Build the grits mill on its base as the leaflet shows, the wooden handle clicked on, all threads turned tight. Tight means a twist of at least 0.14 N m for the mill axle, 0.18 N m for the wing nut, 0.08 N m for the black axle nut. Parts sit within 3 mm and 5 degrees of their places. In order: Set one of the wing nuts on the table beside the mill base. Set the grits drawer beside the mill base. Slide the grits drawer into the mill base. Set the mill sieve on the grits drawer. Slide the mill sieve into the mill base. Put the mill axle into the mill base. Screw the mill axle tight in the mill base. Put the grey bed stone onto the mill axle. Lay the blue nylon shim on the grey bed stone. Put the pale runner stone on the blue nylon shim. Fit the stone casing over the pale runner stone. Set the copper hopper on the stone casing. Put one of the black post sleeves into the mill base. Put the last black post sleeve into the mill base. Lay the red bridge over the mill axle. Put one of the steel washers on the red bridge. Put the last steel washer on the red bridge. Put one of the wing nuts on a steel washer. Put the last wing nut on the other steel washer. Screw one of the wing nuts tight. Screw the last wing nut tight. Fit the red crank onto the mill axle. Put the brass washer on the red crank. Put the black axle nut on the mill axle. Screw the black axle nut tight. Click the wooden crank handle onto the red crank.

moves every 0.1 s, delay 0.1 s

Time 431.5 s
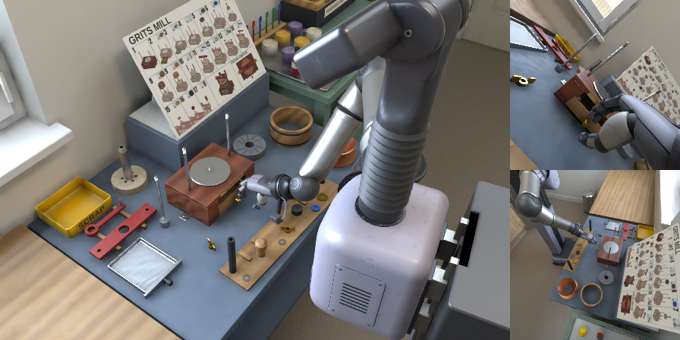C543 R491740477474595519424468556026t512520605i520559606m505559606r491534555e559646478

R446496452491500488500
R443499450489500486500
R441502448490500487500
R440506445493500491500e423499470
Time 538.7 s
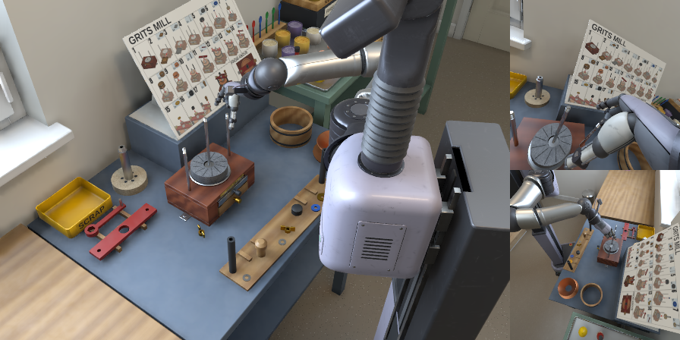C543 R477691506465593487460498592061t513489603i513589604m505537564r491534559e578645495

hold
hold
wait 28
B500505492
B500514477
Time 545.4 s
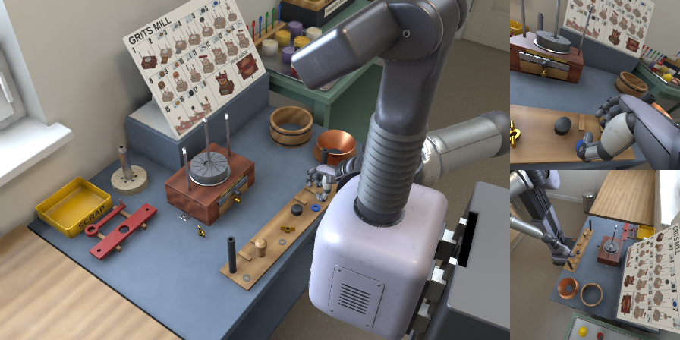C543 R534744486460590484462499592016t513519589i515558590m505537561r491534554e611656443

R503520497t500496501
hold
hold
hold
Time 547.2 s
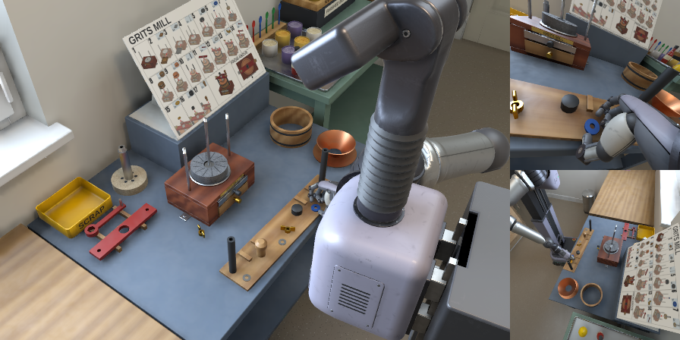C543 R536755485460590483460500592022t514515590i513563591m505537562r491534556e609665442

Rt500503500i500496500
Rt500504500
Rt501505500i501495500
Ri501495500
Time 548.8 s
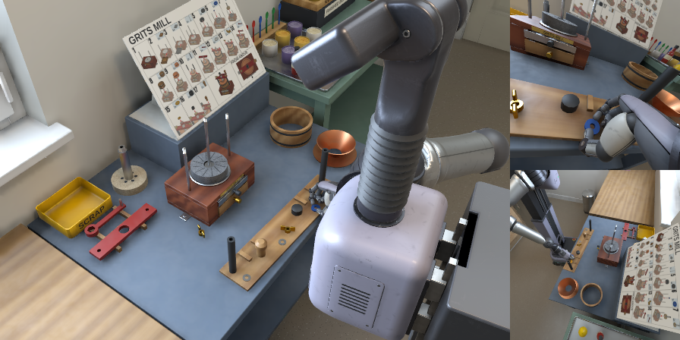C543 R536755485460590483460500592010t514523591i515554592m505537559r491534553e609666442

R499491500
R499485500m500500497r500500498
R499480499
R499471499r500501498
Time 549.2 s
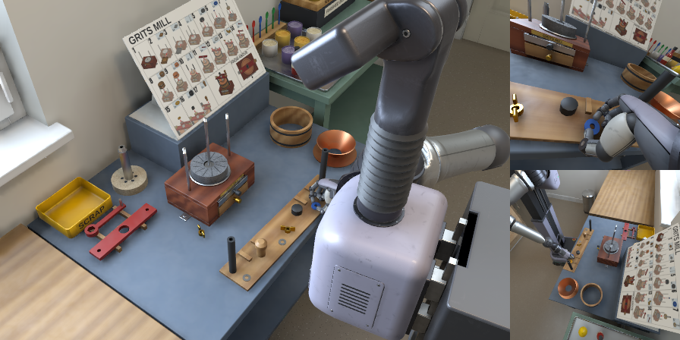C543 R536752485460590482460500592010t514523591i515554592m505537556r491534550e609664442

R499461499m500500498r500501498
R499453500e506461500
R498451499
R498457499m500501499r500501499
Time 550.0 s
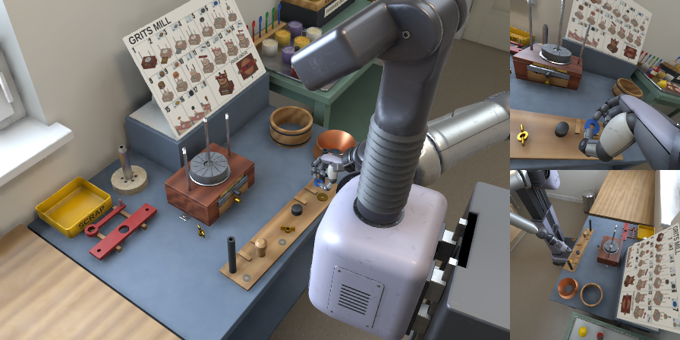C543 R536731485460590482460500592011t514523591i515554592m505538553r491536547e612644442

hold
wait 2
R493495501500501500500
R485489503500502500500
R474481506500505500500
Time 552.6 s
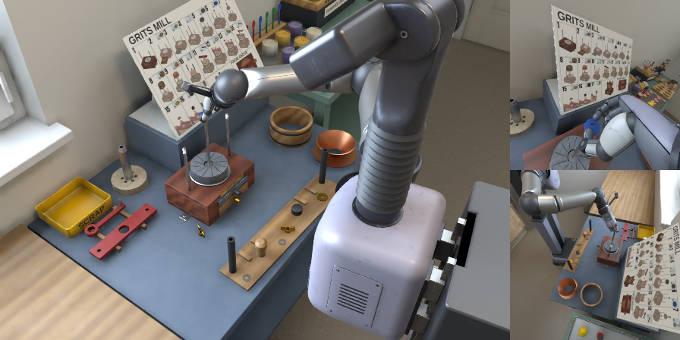C543 R464690503456590502511503599011t514523591i515554592m505538553r491536547e557645478

hold
hold
hold
R501499498
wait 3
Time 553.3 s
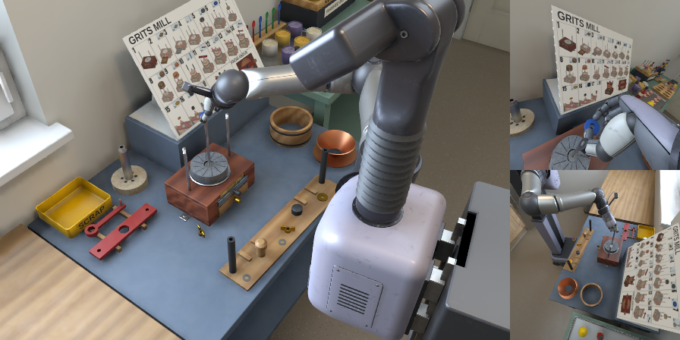C543 R464690503456590502511503599011t514523591i515554592m505538553r491536547e557645478

hold
R500500498498500499500
R501502498497500499500
R501504498497499499500
R501507498t500506497i501494498
R501510498
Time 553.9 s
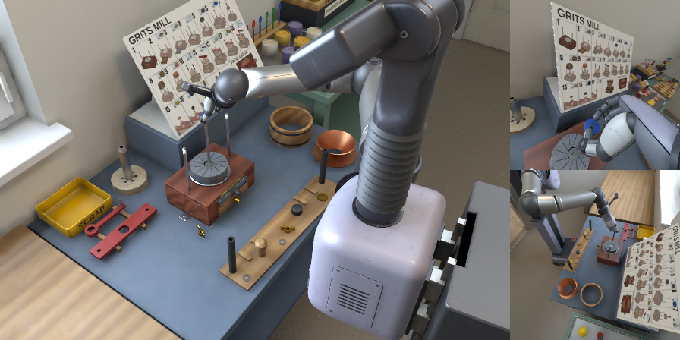C543 R465690503457590500510505599011t514523591i515554592m505538553r491536547e557645478

R500514499
R500523499
R499531499
R500539499
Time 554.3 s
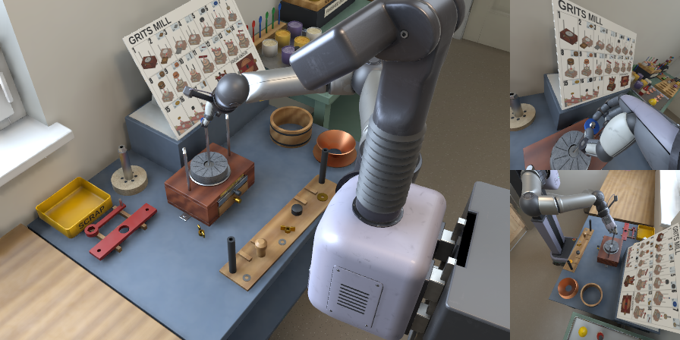C543 R465694503457590499510506599010t514523591i515554592m505538553r491536547e557646478

R500544499
R500547499
R500547498
R500547498e490516499
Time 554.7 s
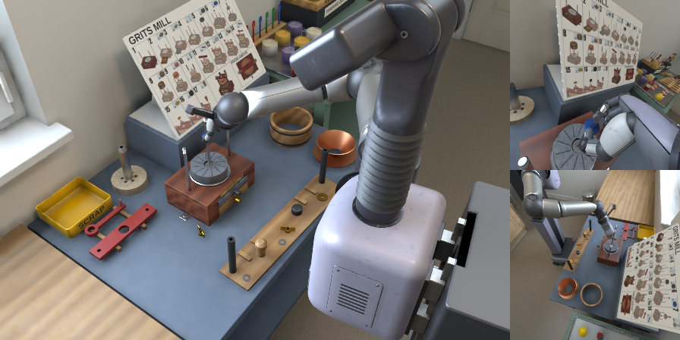C543 R465708503457590499510506599010t514523591i515554592m505538553r491536547e555649478

R500546498
R500540498
R500533499
R500524499
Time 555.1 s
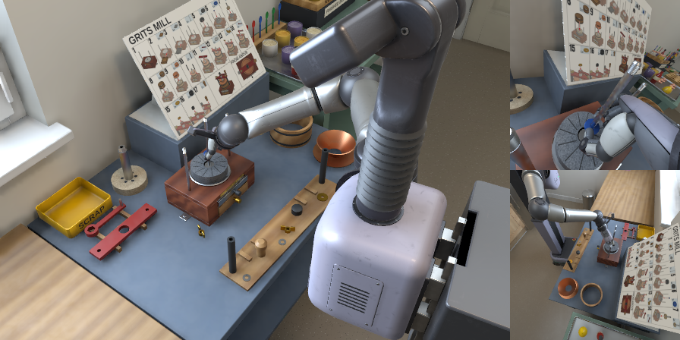C543 R465722503457590499510506599010t514523591i515554592m505538553r491536547e552653478

R501518499t500504498i501495498
R500510498t500501499i500498499
Rt500499500i500501500
Rt500497500i500502500
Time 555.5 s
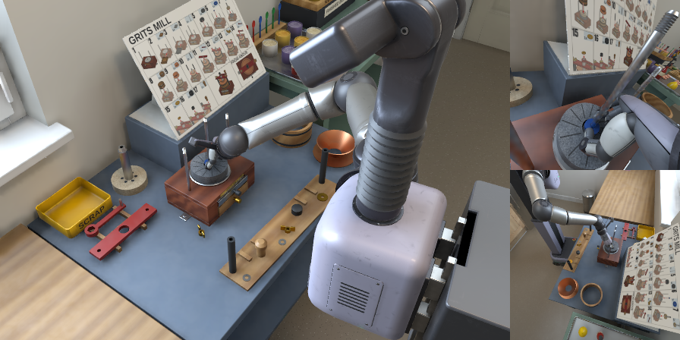C543 R465729502457590499510506599010t514523590i515554593m505538553r491536547e549655478

R500500499t500496501i500504500
Rt499495500i499507499m500499502r500499502
Ri499505499m500499506r500499504
Rm500499507r500498505
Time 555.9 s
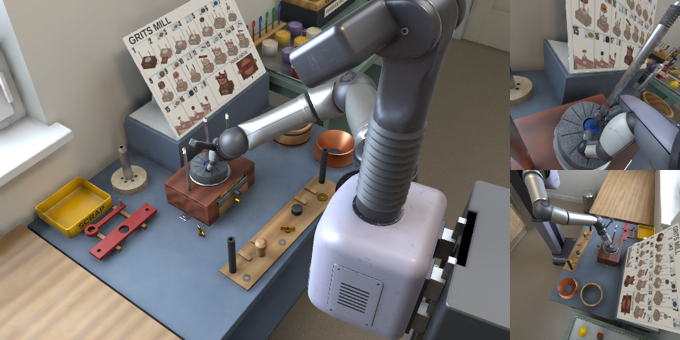C543 R465730502457590499510506599016t514520591i514558592m505537553r491536548e549656478

Rm500499506r500499505
Rm500500504r500499504
hold
Rm500501502
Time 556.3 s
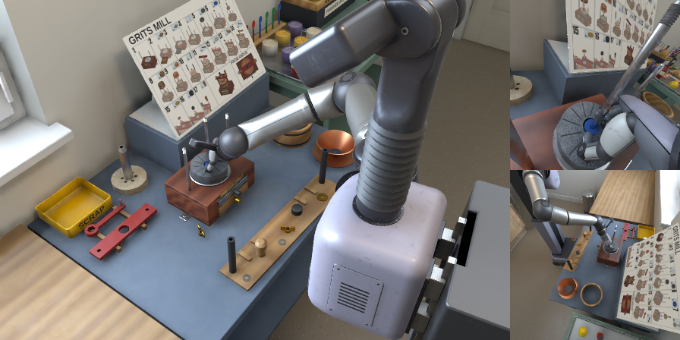C543 R465730502457590499510506599019t513517590i514561592m505536561r491534554e549656478

Rr500500501
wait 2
R502493499
R504487499
R512479498
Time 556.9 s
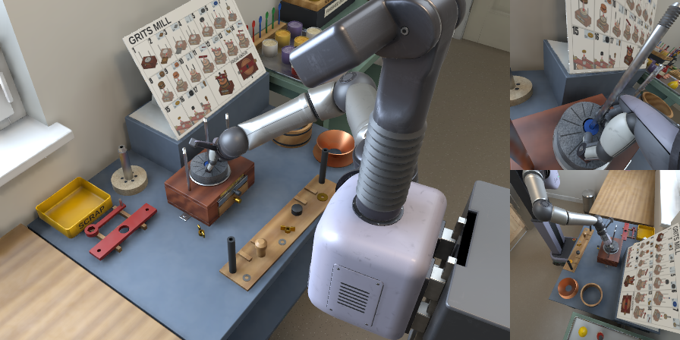C543 R465729502457590499510506599019t513517590i514561592m505537562r491534555e549656478

R519473497
R527466496
R529460496
R524452496
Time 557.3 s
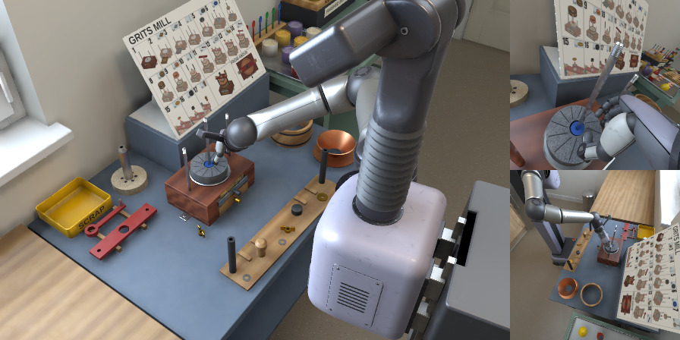C543 R471721502457590499510506599019t513517590i514561592m505537562r491534555e556652478

R515444497
R507438498
R503436498
R501439499
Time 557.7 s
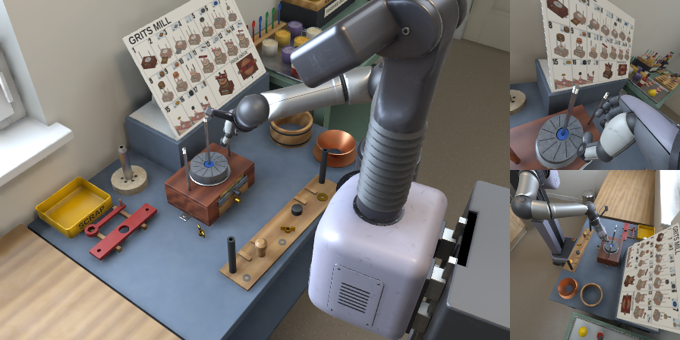C543 R476704501457590499510506599019t513517590i514561592m505537562r491534555e566648477

R501446498
R500457499
R500468499
R499481499
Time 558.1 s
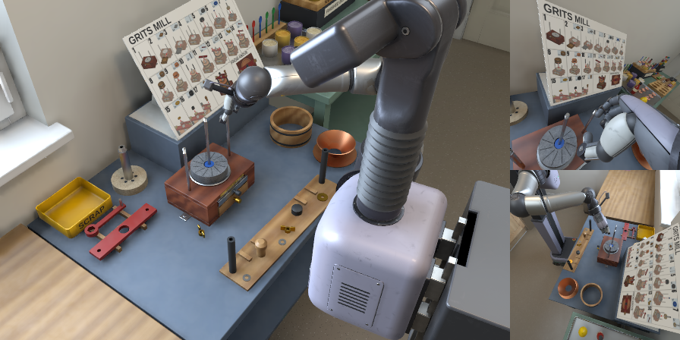C543 R476687501457590499510506599019t513517590i514561592m505537562r491534555e569645476

hold
hold
hold
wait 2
Rt501499503i500502504
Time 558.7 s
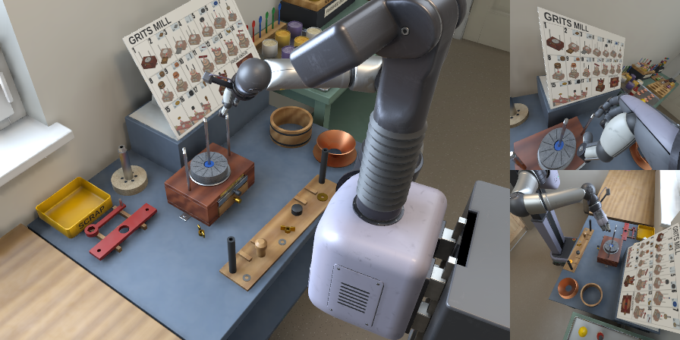C543 R476684501457590499510506599019t513517590i514561592m505537562r491534555e569645476

Rt501492510i499511511
Rt502480513i499521512
Rt501476510i500521508
Rt499481504i500516502
Rt498490500
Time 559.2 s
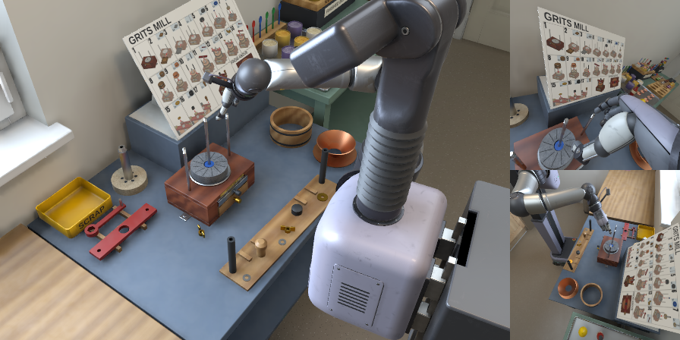C543 R476684501457590499510506599046t515500604i512582604m505537562r491534555e569645476

Rt498496499
hold
hold
B500499501
B501495509
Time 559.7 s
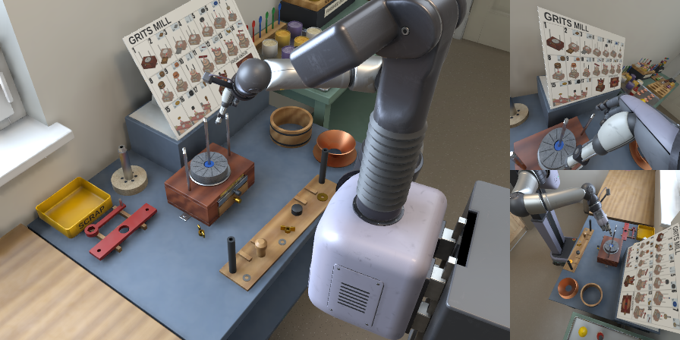C543 R476684501457590499510506599059t513490603i513587604m505537562r491534555e569645476

B502486525
R500500500 B503476543
B504468557
B505463566
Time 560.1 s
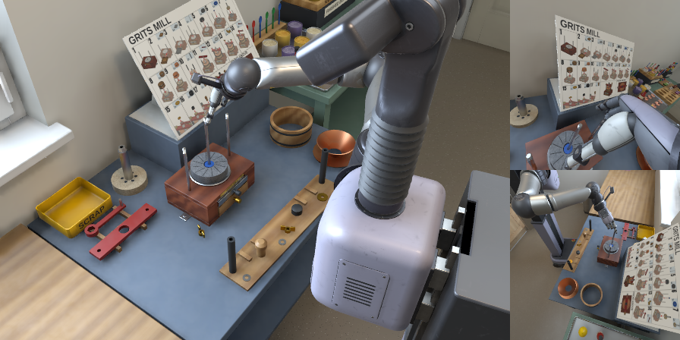C543 R467684500457590496501506600060t513490603i513587604m505537562r491534555e563645482

B506461570
B506462568
B505467559
B504475546
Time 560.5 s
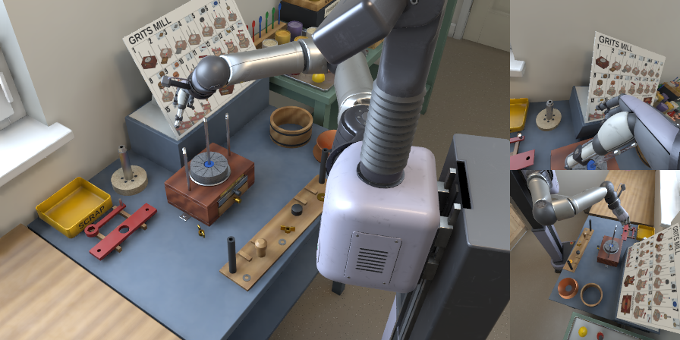C543 R447684498459590487482506598060t513490603i513587604m505537562r491534555e545645497

B502484529
hold
hold
hold
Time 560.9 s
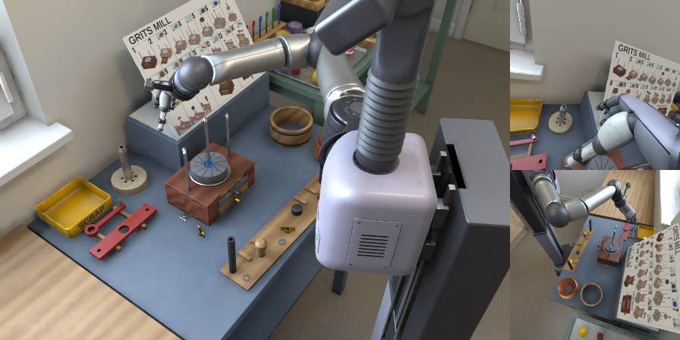C543 R439684496460590484475506597060t513490603i513587604m505537562r491534555e535645504

hold
hold
hold
hold
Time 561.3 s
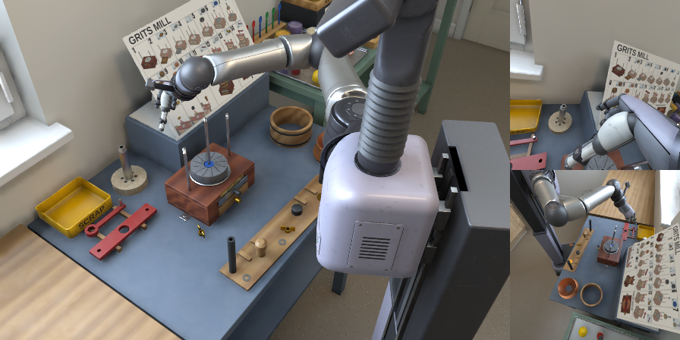C543 R439684496460590484475506597060t513490603i513587604m505537562r491534555e535645503

hold
R496502501501498499500t500505501i500494501
R491507504502496497500t500511501i500488501
R483513508503493494500t500513501i500488501
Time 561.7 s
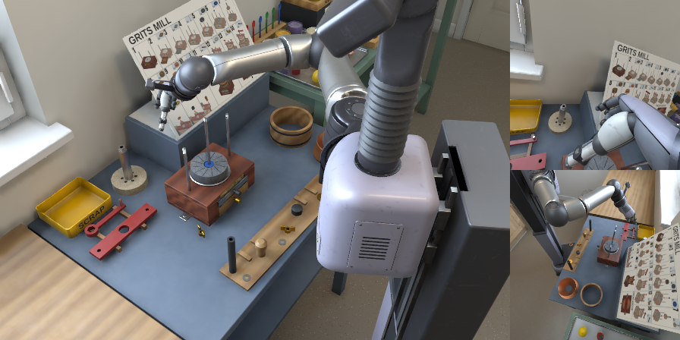C543 R439684496460590484475506597055t513493604i513583606m505537562r491534555e535645503

R475519512504490491500t500512500i500493499
R466525516506486489500t500511500i500493499
R459531519507483487500t500511500i500491500
R452537523510480485500t500502500i500497500
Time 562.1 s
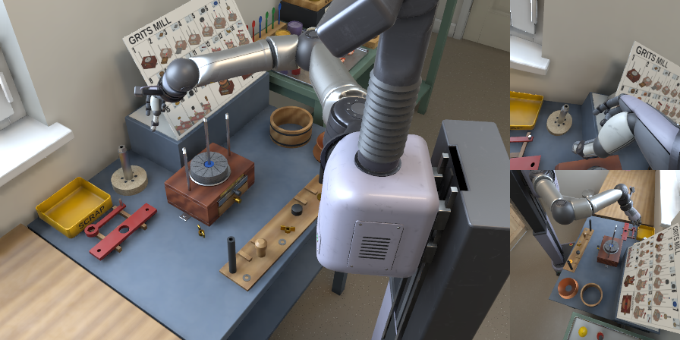C543 R431691500471594484464504593034t513508605i513571605m505537562r491534555e528645503

R448540525511478484500t500504500i500497500m500500499r500500499
R449540524513478485500t500501500i500496500m500499500r501500500
R453537522512480487500t500503500
R461532518511483490500t500504500i500496500r500500501
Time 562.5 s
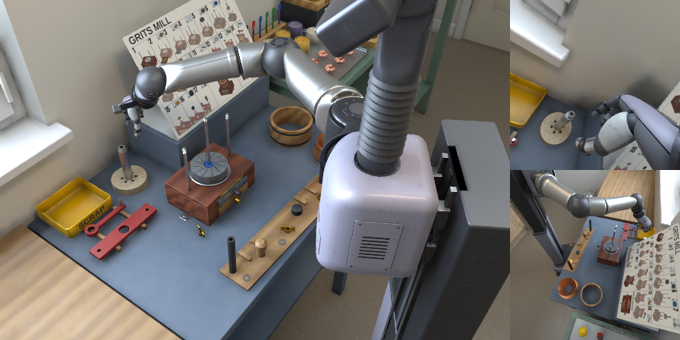C543 R416703508490599491444502583027t513512605i513565606m505536562r492534555e511646497

R469528514509486492500t500501500
R480524509507491495500t500505499i500494499m500501499r500500499
R488521505t500502500i500499500m500501500r500500499
R495514502502498499500r500501500
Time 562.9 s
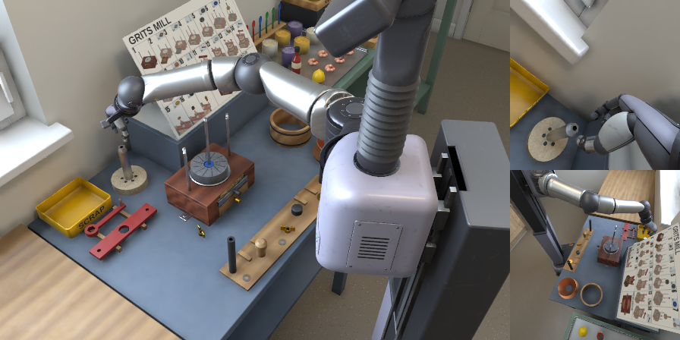C543 R407713513500600499433501574021t513515604i513561605m505536562r492534555e497650488

R499508501501499500500i500502500r500500501
hold
hold
hold
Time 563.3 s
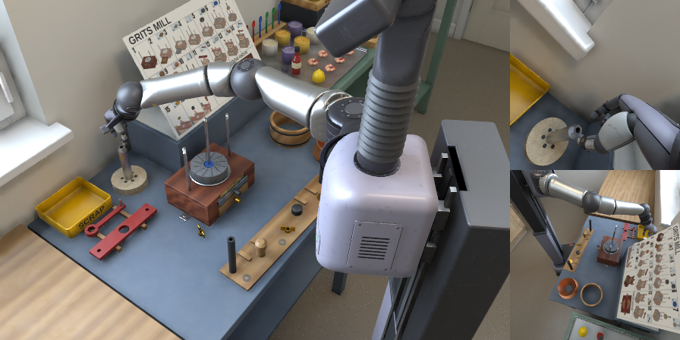C543 R406716514500600500432500573021t513516605i513562605m505537562r492534556e494652486

hold
hold
R501498498
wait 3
R501505497
R501512495
R501517494
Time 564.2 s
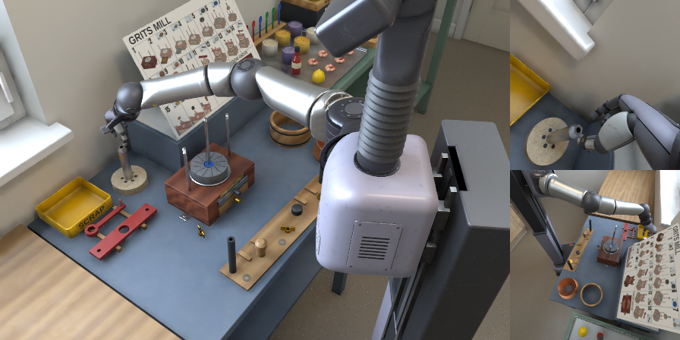C543 R406716513500600500432500573021t513516605i513562605m505537562r492534556e495652486

R501518496
R500512497
hold
hold
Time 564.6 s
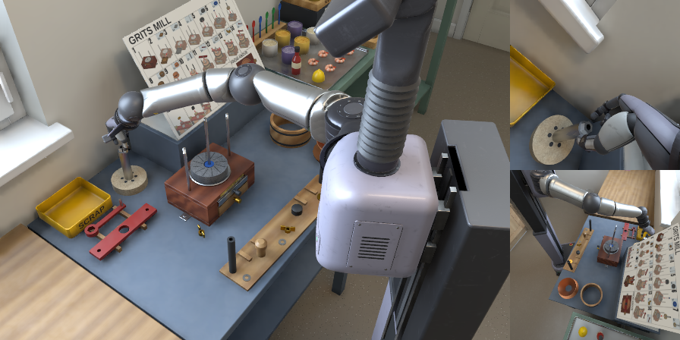C543 R406722512500600500432500573021t513516605i513562605m505537562r492534556e494654484

R501500499
hold
Rt500506500i500495500
hold
Rt500506500i500495500
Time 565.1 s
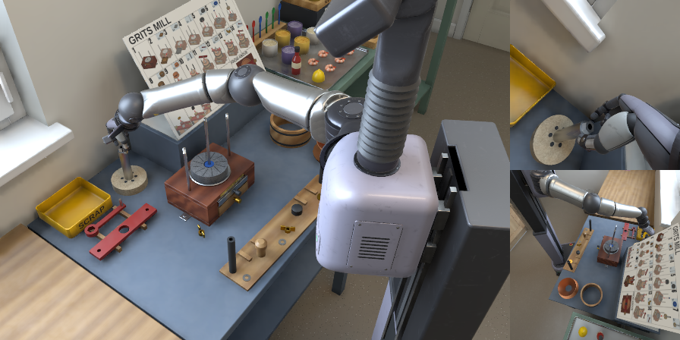C543 R406722512500600500432500573018t513518605i513560605m505537562r492534556e493655484

Rt500505500i500495500
Rt500505500i500495500
Rt499505500i500495500
Rt499505500i500495500
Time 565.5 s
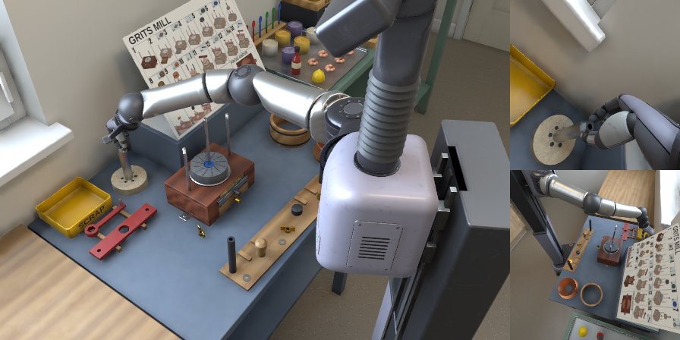C543 R406722512500600500432500573009t513525605i513554605m505537562r492534556e493655484

Rt499501500i500495500
Rt501507498i501493498r500500499
Rt502521492i503481492m500500498r500500498
Rt504532484i506470484m500500497r500500497
Rt505535481i507468481
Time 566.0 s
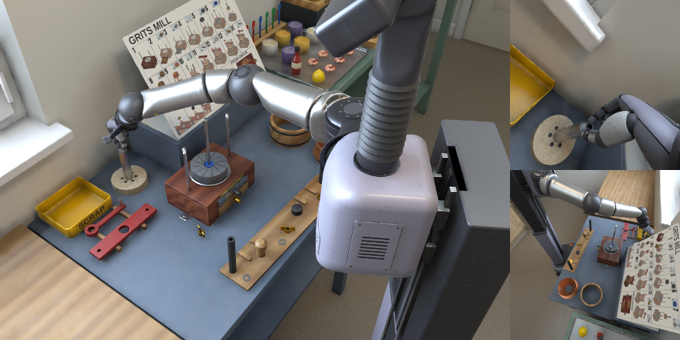C543 R406722512500600500432500573004t513527605i513551605m505537561r492534555e493655484

Ri507468481m500500497r500500498
Rr500500498
Rt504534482m500500497r500500498
Rr500500498
hold
Rm500500498r500500498
R501497499
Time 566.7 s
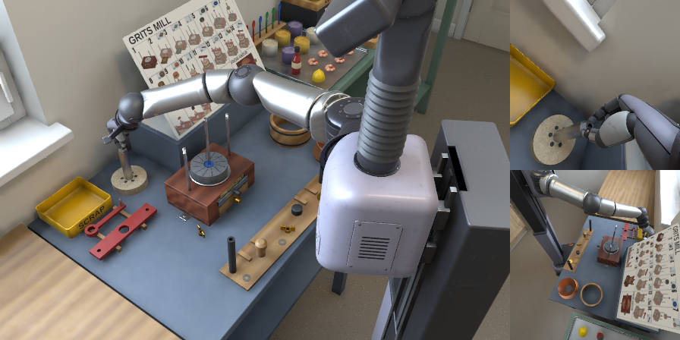C543 R406722512500600500432500573004t513528604i513551605m505537556r492534550e493655484

R501494499
R500488499m500500498r500501498
R500481499e504495504
R501468499e505489507
R502454498e507483509
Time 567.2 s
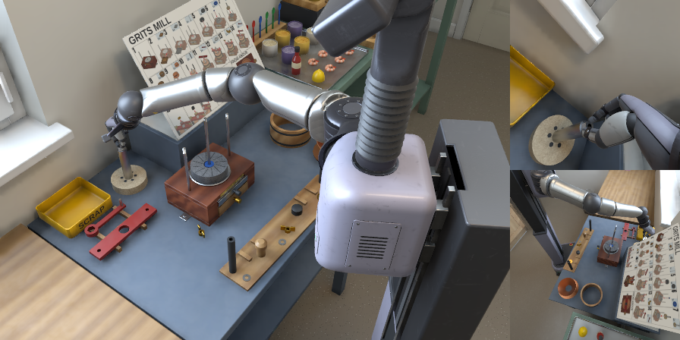C543 R405720512500600500432500573004t513528604i513551605m505537554r492535548e494654485

R502439498m500501499r500501499e509477510
R502430498
R501425498
R502423498
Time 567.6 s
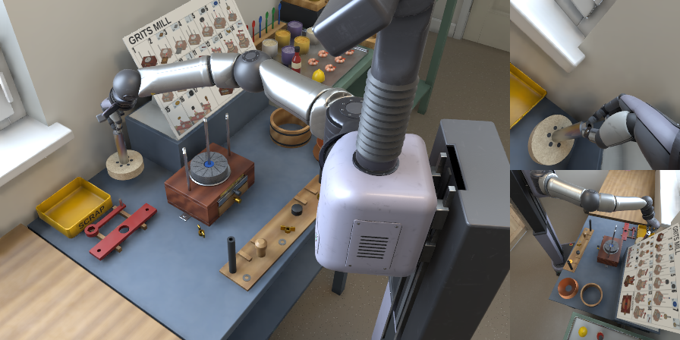C543 R406704512500600500432500573004t513528604i513551605m505538553r492536547e497648488

R502423497
R502423497
R502424497
R502424498
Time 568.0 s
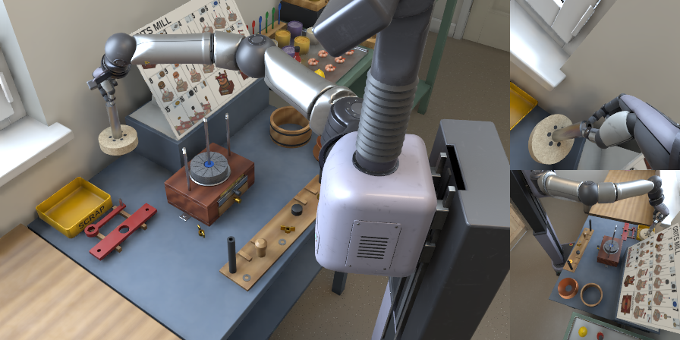C543 R405681512500600500432500573004t513528604i513551605m505538553r492536547e498639489

R502424498
R502423497
R502423497
R503423497
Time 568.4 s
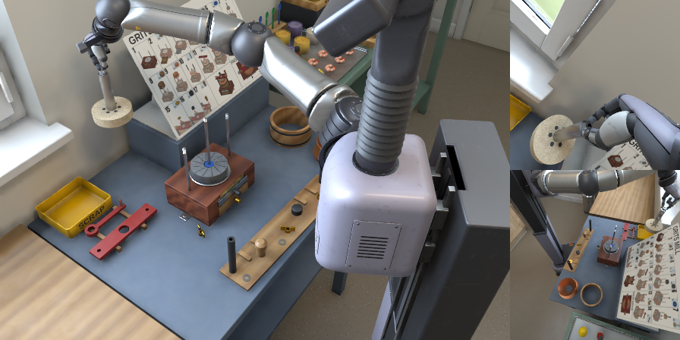C543 R405658512500600500432500573004t513528604i513551605m505538553r492536547e496631485

R503436497500500500500
R503457497
hold
hold
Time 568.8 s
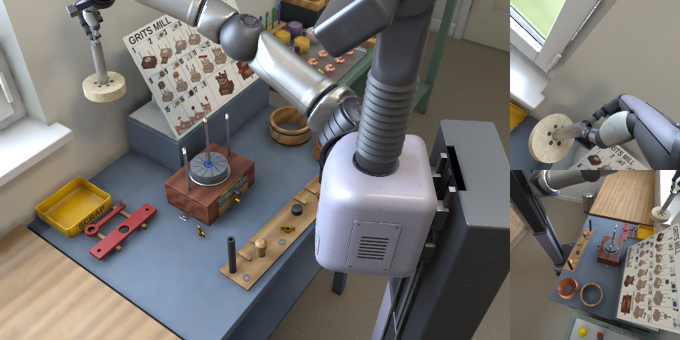C543 R405641512500600500432500573004t513528604i513551605m505538553r492536547e491622477

hold
hold
R503483497
R502473497
